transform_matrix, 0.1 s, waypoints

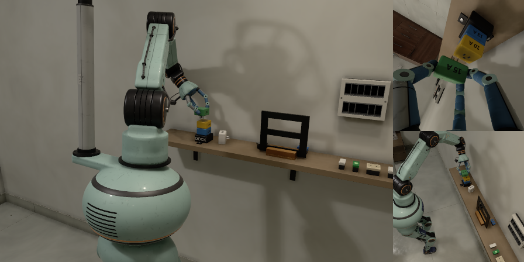R 500 94 150, 3 -70 -71, 100 3 1, 40, tips 0 -51 146, 12 11 147, -12 11 147. Base. Camera -827 -667 533, 82 49 -30, 51 -86 -1
matrix: -0.020 0.999 0.028 0.500 0.713 0.034 -0.701 0.094 -0.701 0.006 -0.713 0.150; gripper: 0.040; thumb: 0.000 -0.051 0.146; index: 0.012 0.011 0.147; middle: -0.012 0.011 0.147
base: 0.000 0.000 0.000

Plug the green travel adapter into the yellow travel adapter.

matrix: -0.007 0.999 0.054 0.507 0.713 0.043 -0.700 0.094 -0.701 0.033 -0.712 0.148; gripper: 0.025; thumb: 0.000 -0.021 0.140; index: 0.010 -0.006 0.142; middle: -0.008 -0.007 0.140
base: 0.001 0.001 0.000
